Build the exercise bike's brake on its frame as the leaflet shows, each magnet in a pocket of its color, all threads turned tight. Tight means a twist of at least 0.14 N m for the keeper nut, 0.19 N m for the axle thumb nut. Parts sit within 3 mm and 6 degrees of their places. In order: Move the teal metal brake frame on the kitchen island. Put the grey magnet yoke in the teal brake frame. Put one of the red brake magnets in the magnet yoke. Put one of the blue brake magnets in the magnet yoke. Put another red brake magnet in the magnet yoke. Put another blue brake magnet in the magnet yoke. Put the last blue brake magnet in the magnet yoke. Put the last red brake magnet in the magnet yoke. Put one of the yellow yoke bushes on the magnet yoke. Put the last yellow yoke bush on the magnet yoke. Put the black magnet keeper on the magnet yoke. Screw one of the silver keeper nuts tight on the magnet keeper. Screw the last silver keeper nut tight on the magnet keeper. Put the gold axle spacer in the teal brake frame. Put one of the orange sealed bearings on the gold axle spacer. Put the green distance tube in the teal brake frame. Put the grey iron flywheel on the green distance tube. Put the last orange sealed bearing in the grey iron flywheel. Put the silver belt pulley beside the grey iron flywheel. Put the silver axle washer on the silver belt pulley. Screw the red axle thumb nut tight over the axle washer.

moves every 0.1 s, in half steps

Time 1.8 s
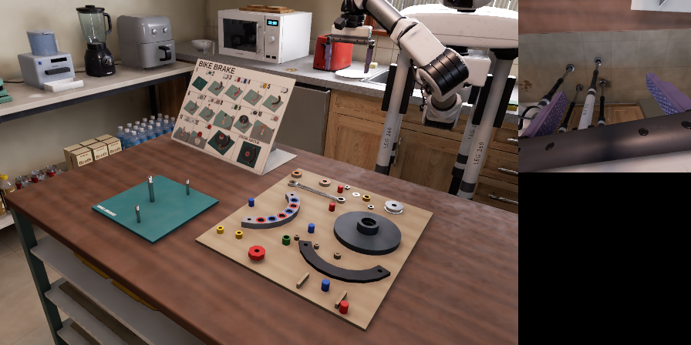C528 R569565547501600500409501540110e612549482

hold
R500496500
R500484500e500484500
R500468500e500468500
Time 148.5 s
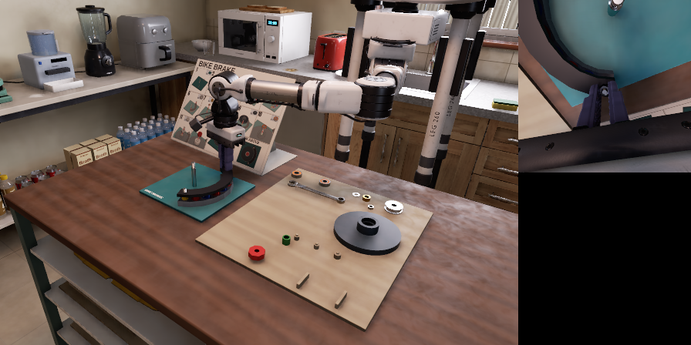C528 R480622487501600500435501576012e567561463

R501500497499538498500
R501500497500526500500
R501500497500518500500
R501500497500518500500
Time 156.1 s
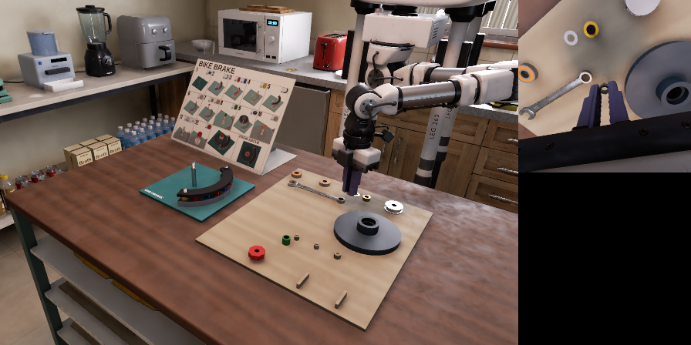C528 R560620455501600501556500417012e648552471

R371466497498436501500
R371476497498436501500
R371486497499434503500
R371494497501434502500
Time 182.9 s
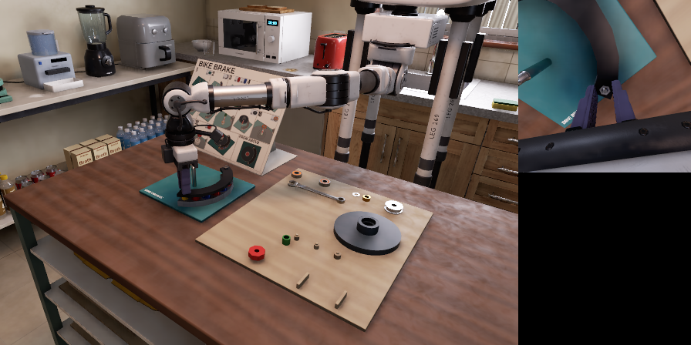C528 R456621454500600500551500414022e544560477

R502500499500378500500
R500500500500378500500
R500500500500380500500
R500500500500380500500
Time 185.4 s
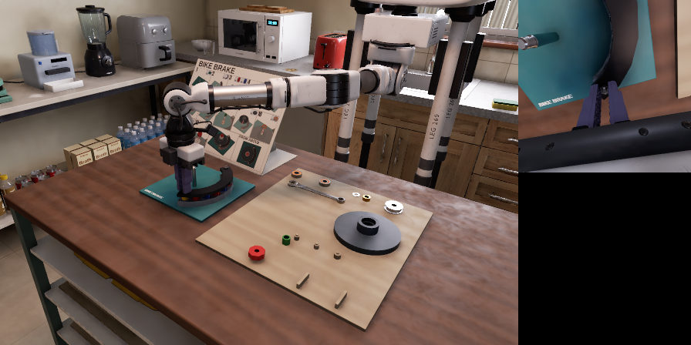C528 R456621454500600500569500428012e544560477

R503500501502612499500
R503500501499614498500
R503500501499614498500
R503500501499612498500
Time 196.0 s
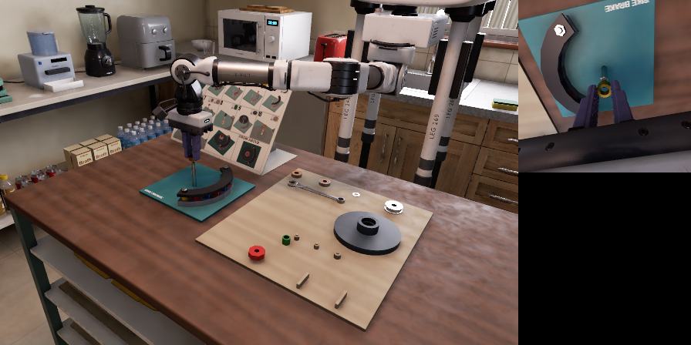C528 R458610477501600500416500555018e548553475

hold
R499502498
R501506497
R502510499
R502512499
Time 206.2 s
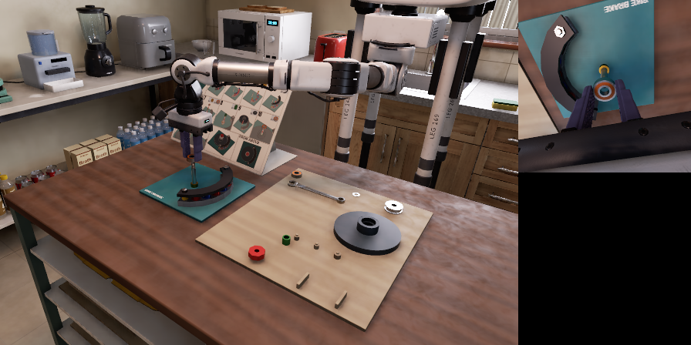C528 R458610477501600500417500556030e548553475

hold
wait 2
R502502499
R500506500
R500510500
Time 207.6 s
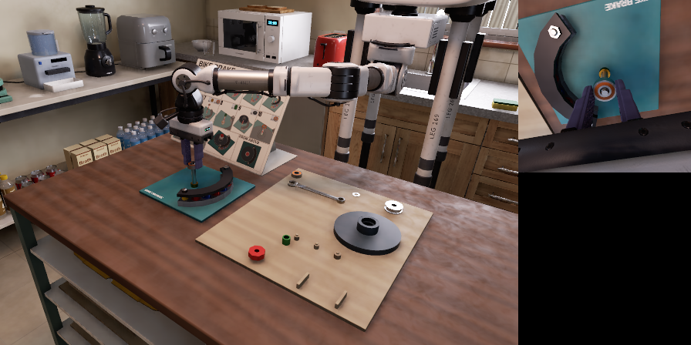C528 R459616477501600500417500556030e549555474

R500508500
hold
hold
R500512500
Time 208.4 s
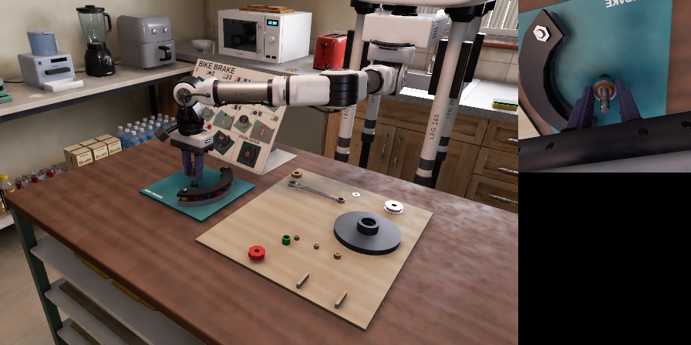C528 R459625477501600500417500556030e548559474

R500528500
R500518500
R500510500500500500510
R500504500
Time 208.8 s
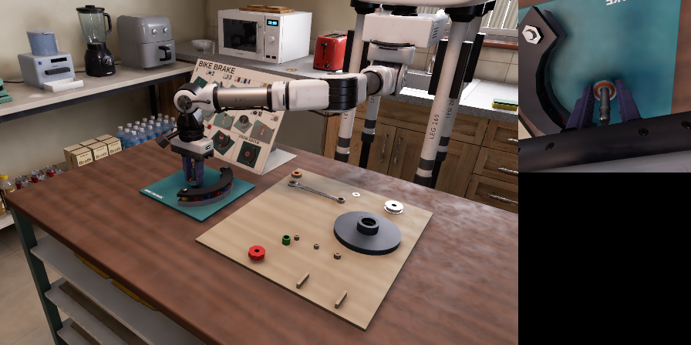C528 R459628477501600500417500556030e548561473

hold
hold
hold
hold
R500482500
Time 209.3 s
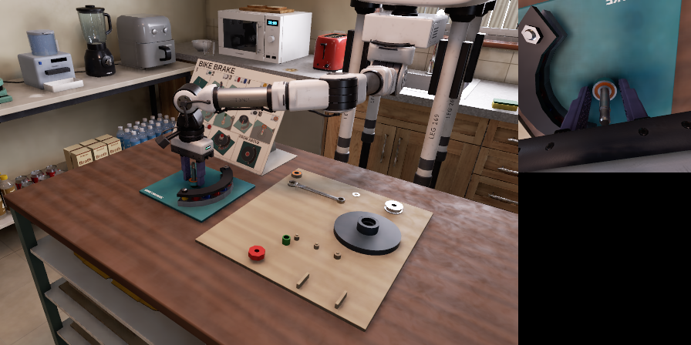C528 R459628477501600500417500556040e548561473

R500462500
R500434500
R502418499
R505424496
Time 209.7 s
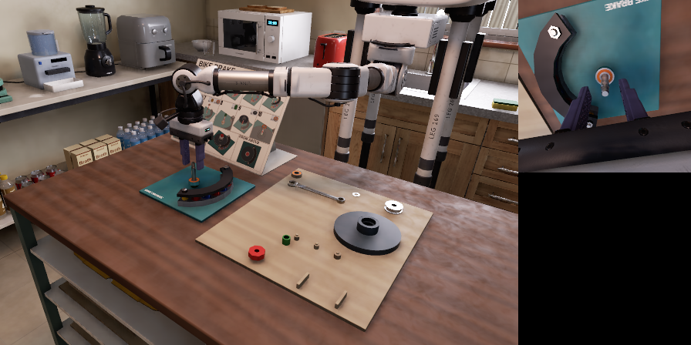C528 R459614477501600500417500556040e549555474

R511448491
R526476475500498500500
R545496458500496500490
R564508438500496500500
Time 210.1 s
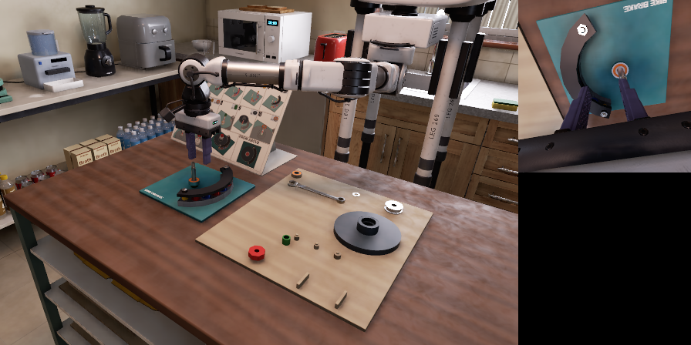C528 R465609470500600500416500555040e554552471

R579514422500496500500
R588522414500494500500
R592528412
R592532412500494500500
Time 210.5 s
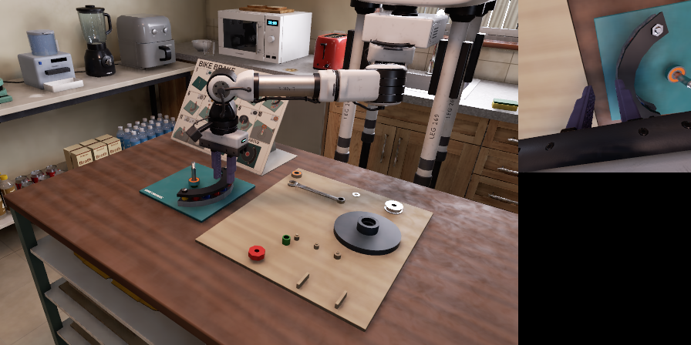C528 R484614452500600500415500552030e571553463

R593532409499494498500
R593532409501494497500
R592530412502494499500
R590526413500494500500
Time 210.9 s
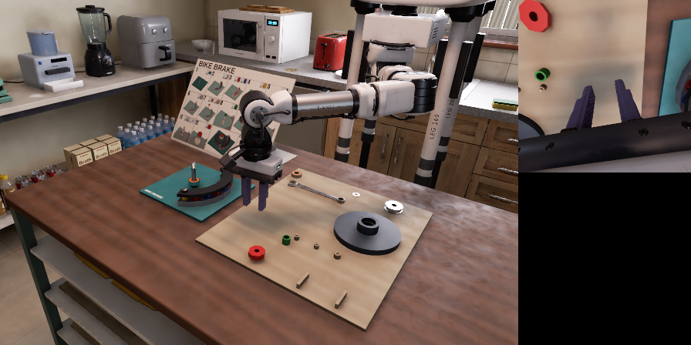C528 R503621433500600501412500548030e587557458

R587522416
R575518429500496500500
R558514445500496500500
R536508464
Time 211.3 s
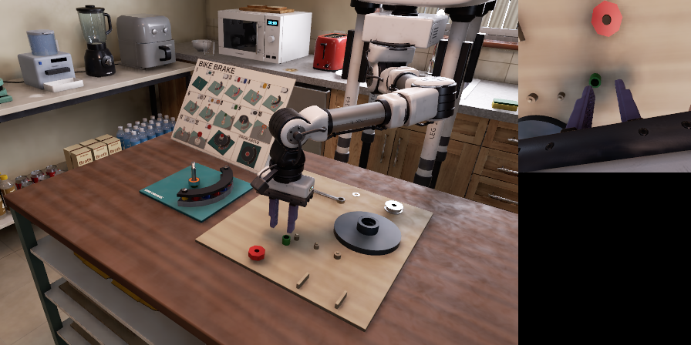C528 R517624419500600501411500545030e598559457

R520504480
R507502492
hold
hold
R500508500
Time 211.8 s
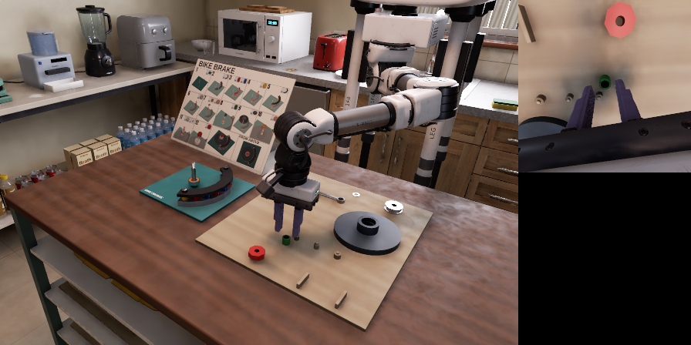C528 R519624418500600501411500545030e600559457

R500516500
R500524500
R498526501
R498522501
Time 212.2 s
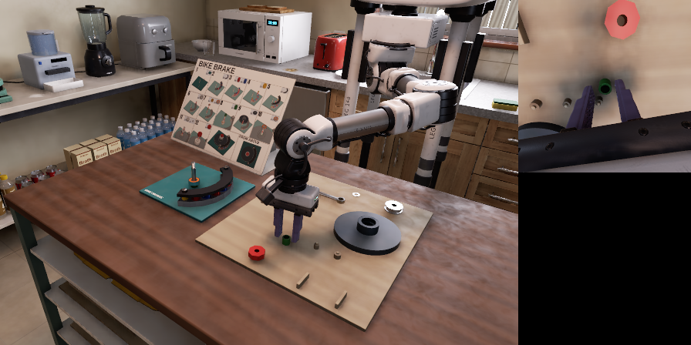C528 R519629418500600501411500546030e599561457

R500514500
hold
hold
R500500500500500500470
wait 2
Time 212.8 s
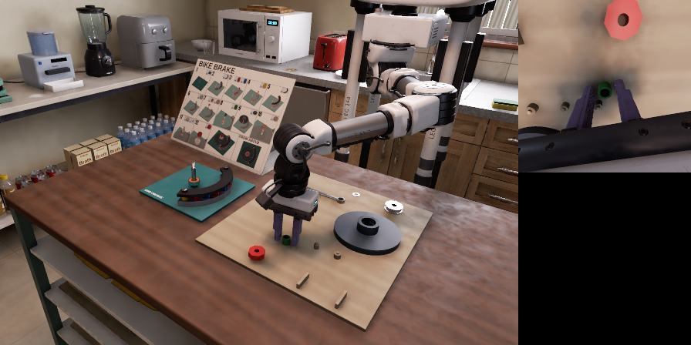C528 R519631418500600501411500546030e599562457

hold
hold
hold
hold
hold
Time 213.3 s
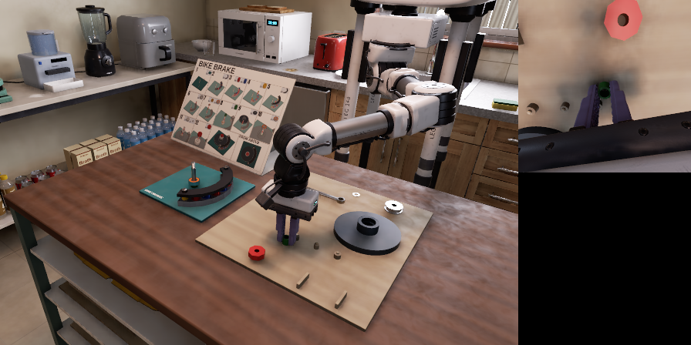C528 R518631418500600501411500546016e599562457

R500484500
R497462503
R487432515
R473412528
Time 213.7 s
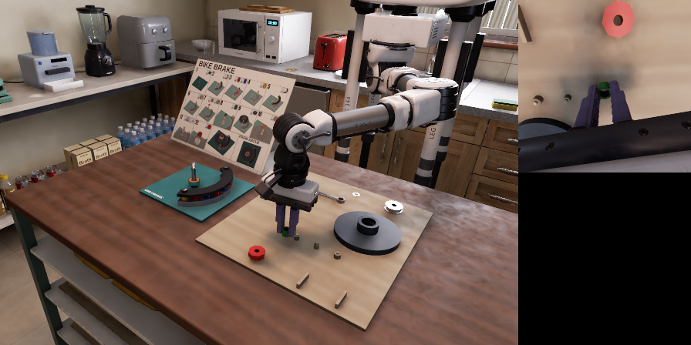C528 R518623419500600500411500545016e599559457

R451410546
R430426565
R416458580
R408482588
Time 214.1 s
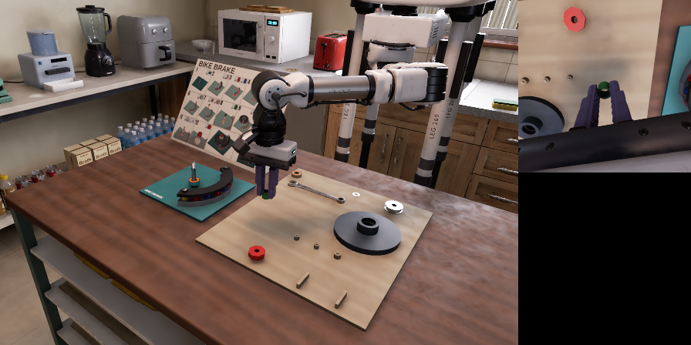C528 R507608429500600500411500545016e590551459

R407498591
R405500591
R405500591
R405500591
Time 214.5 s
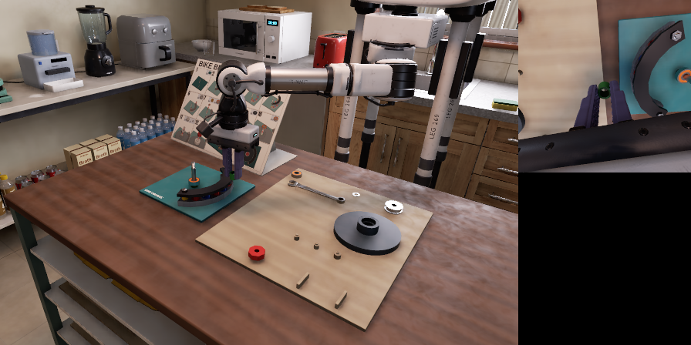C528 R485608451501600500411501546016e574550462

R406500589
R408500588
R416502582
R427506571
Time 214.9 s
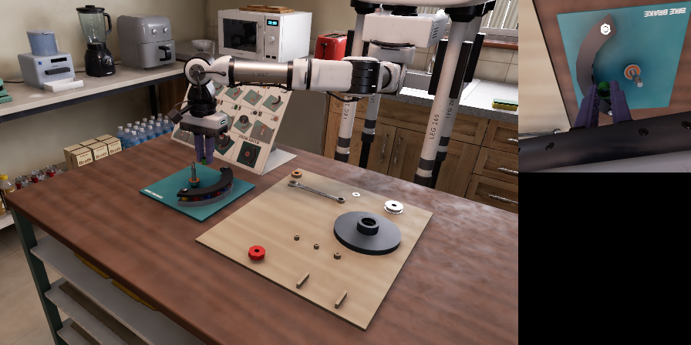C528 R466608470501600500411501546016e556551470

R448510550
R468514530
R486510513
hold
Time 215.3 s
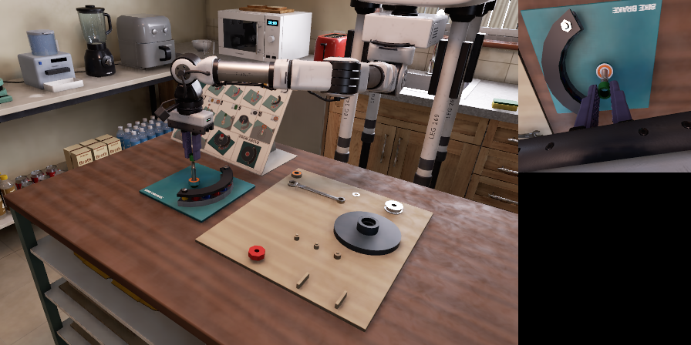C528 R458610477501600500411500545016e548552475

hold
hold
hold
R500502500
R500504500
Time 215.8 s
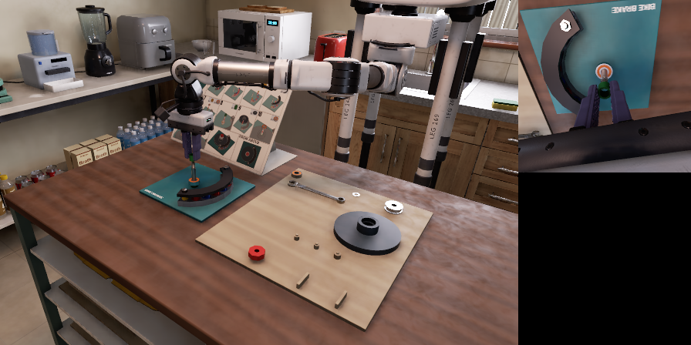C528 R458610477500600500411500545016e549552475

R501508497
R501510497
R500512500
R500512500
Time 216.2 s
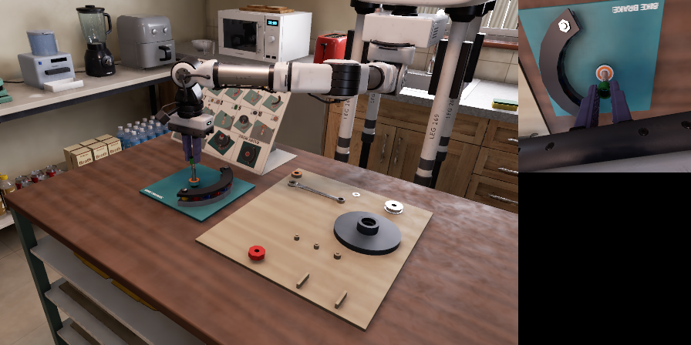C528 R459612477501600500411500545016e549553474

R500512500
R500512500
R500512500
R500512500
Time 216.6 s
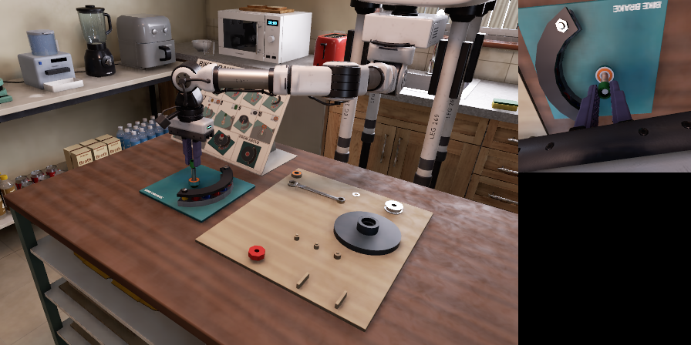C528 R459615477500600500411500545016e549555474

R500512500
R500510500
hold
hold
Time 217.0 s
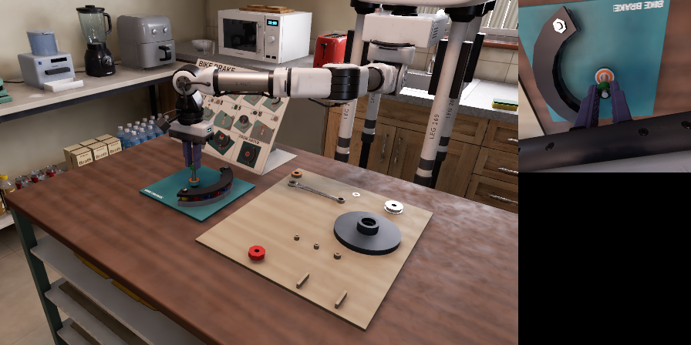C528 R459616477500600500411500545016e549556474

hold
R500514500
R500528500
R500538500
R500534500
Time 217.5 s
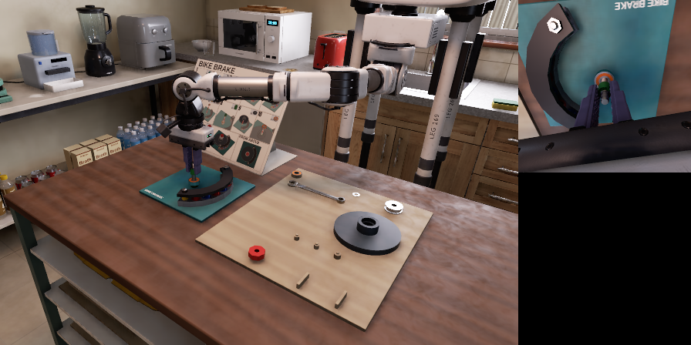C528 R459621477501600500411500545016e548558474

R500526500
R500514500500500500510
R500506500
hold
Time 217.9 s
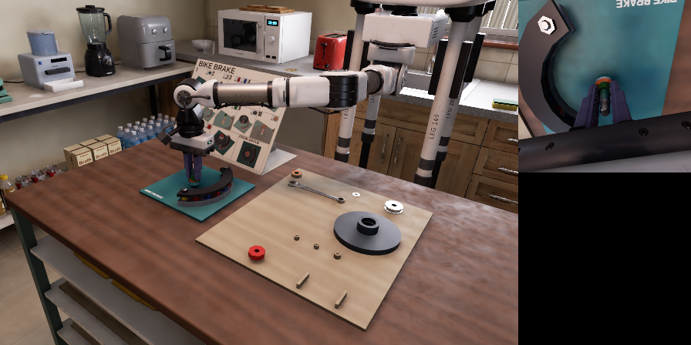C528 R459625477501600500411501545016e548560474

hold
hold
hold
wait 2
R500482500
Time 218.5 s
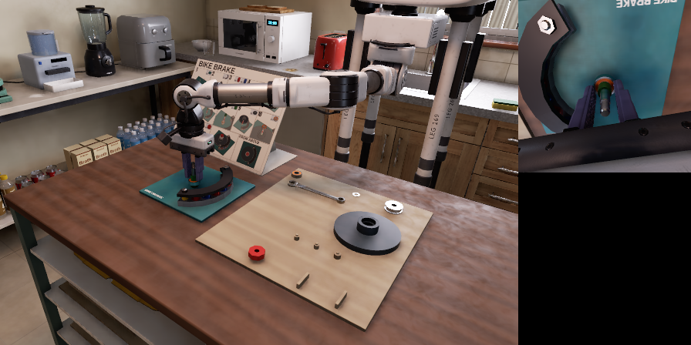C528 R459625477501600500411500545026e548560473

R500462500
R500436500
R502426499
R509440496
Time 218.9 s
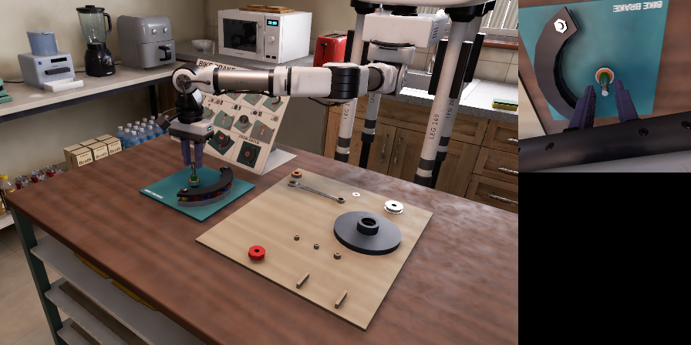C528 R459613477500600500411500546026e549554474

R520466491500500500536
R546488479500498500500
R569500469
R595506457500496500500
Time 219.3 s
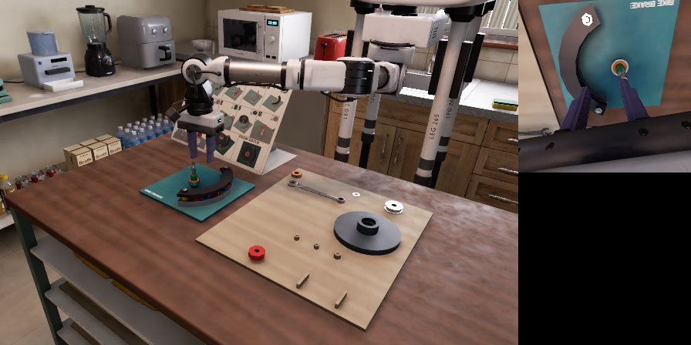C528 R467609473500600500411500545048e558551469

R611510450
R618512446500496500500
R618514446502496499500e618492470
R619516448501496497500
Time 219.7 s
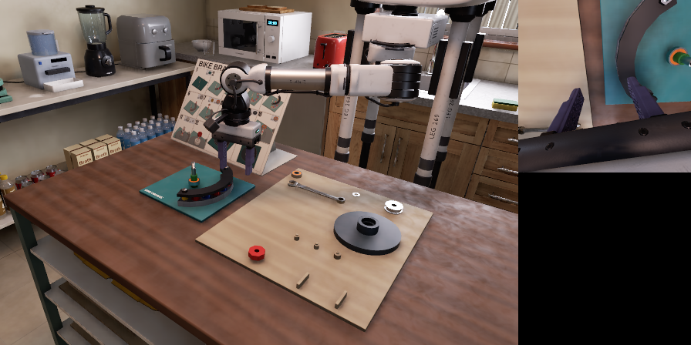C528 R491612462500600500409500542062e582550460

R621518447501496497500
R621520447500496500500
R620520445500496500500
R618518446502496499500
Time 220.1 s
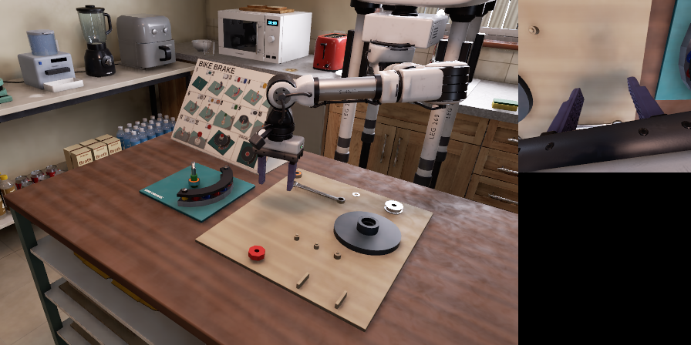C528 R516616450500600500408500540062e606550458

R618514446501496497500
R618514446499496498500
R619512448499496498500
R619510448500496500500
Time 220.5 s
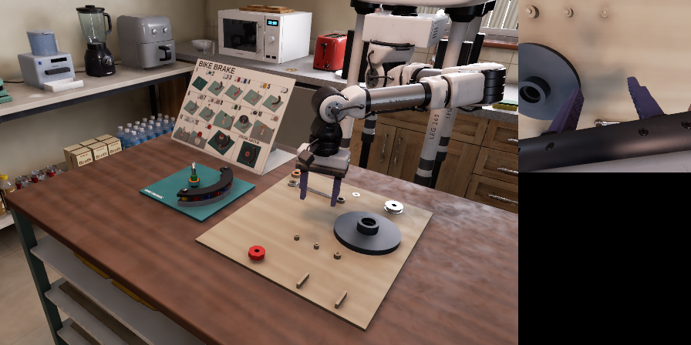C528 R541618439500600500407500537062e628552462

R616508450502496499500
R600506455
R578504464499496498500
R551504477
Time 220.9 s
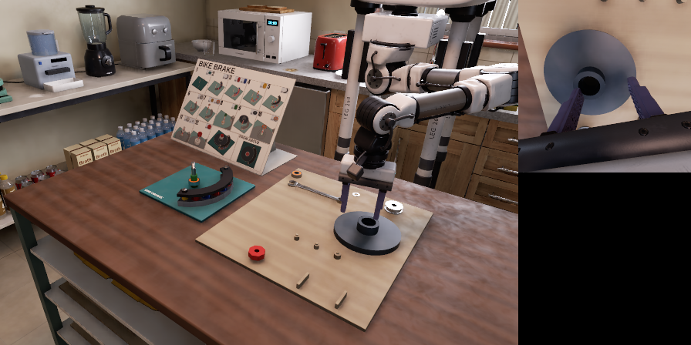C528 R562620430500600501406500535062e643553468

R527502488
R511500495
hold
hold
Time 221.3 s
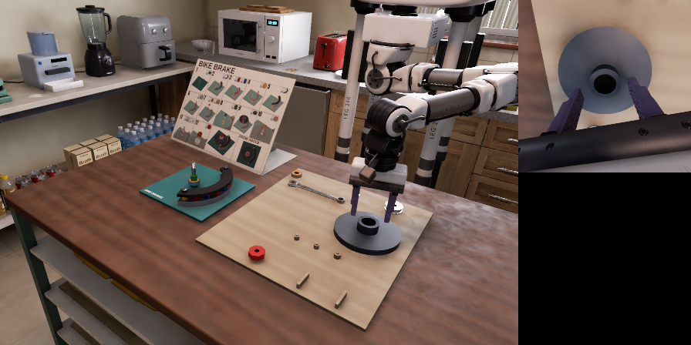C528 R566620428500600500406500534062e645553470

hold
R500510500
R500520500
R498528501
R498530501
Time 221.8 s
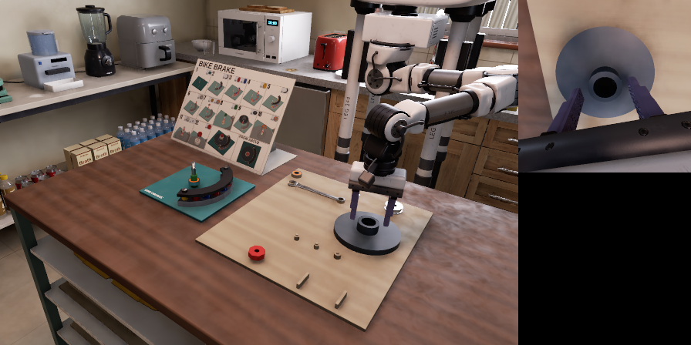C528 R565623428501600500406501534062e645555469

R500524500
R500514500500502500500
R500506500
hold
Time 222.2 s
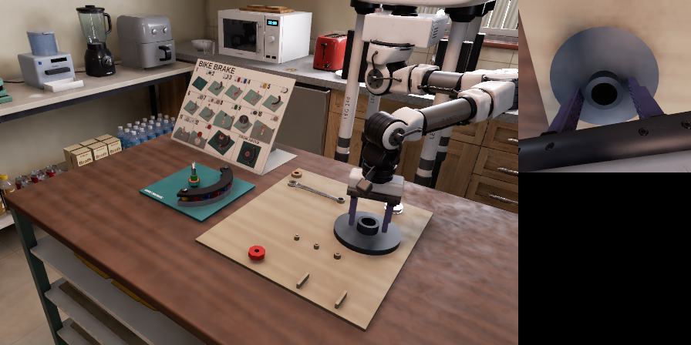C528 R565627428501600500406500535062e645556469

hold
R500500500500500500460
R500500500500500500460
R500500500500500500460
R500500500500500500460
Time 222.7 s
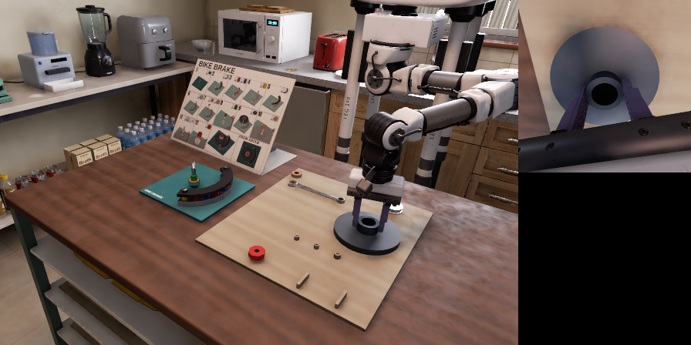C528 R565627428501600500406500535046e645556469

R500500500500500500460
R500500500500500500490
R500500500500500500490
R500500500500500500490
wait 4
R498492501
R496482502
R485460507
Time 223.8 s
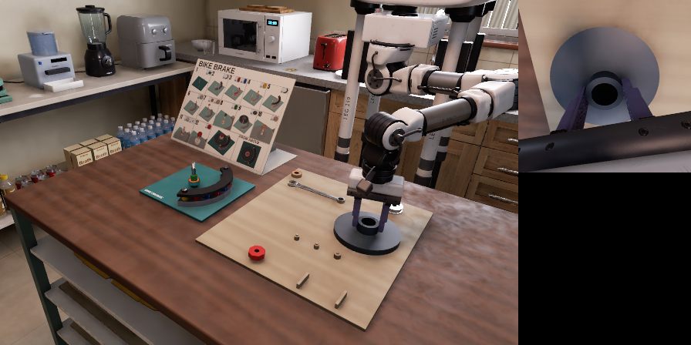C528 R565627428501600501406500534046e645556469

R469434514
R447416524
R429402532
R415410536
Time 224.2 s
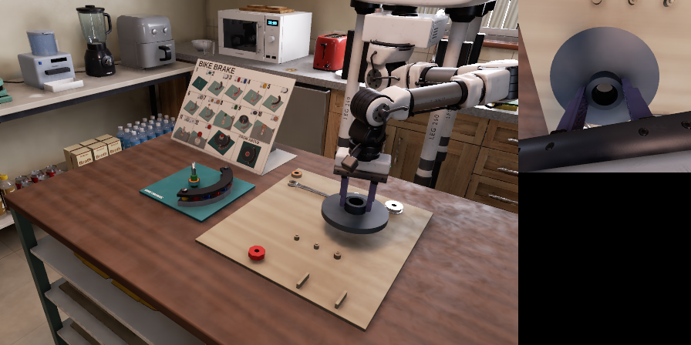C528 R555614432501600501406501534046e638549467

R410426539
R409452541
R409466541
R410480543
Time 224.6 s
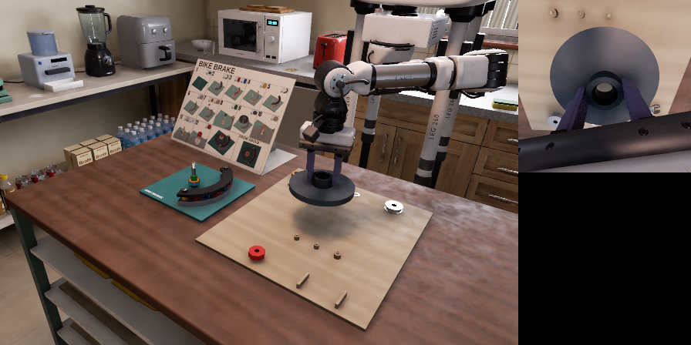C528 R536604441501600500406501534046e624544463

R410486543
R410488543
R411486541
R409486541
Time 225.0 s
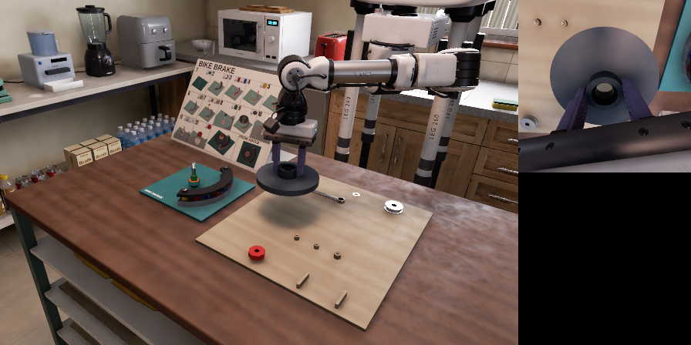C528 R517604450501600500406501534046e607543460

R410486543
R410488543
R412488542
R411488541
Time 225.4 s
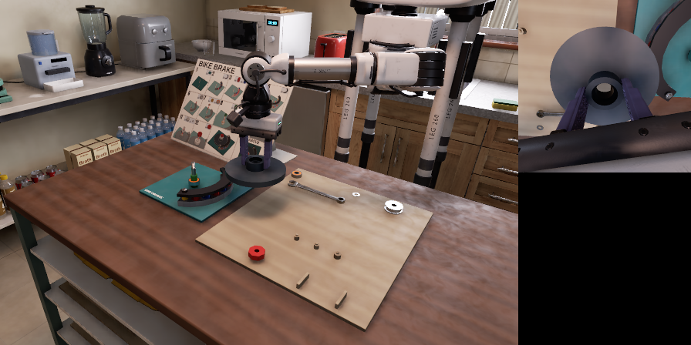C528 R498604458501600500406501534046e588544461

R412486542
R412486542
R412486542
R411488541
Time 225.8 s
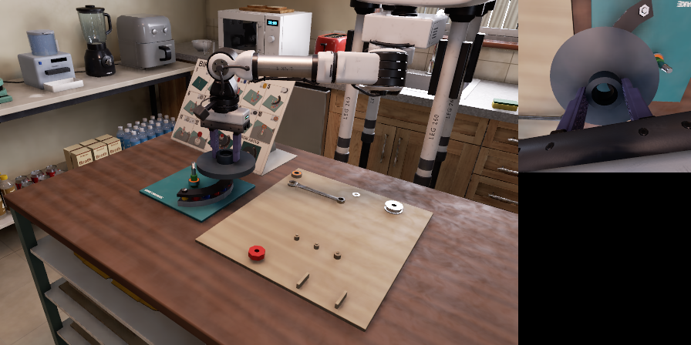C528 R482604466501600500406501534046e569545465

R413488542
R421488538
R433488532
R453488522
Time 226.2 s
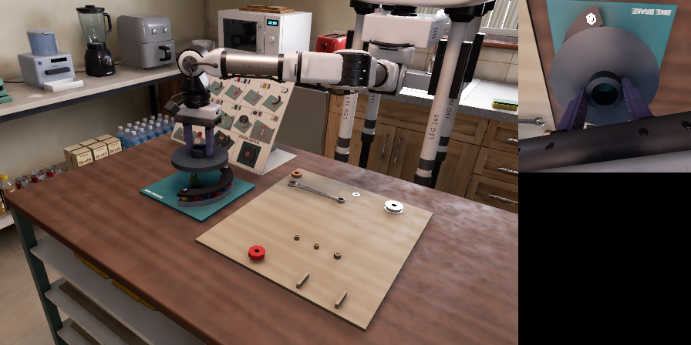C528 R464605475501600500406501535046e552548473

R473488512
R489486505
hold
hold
hold
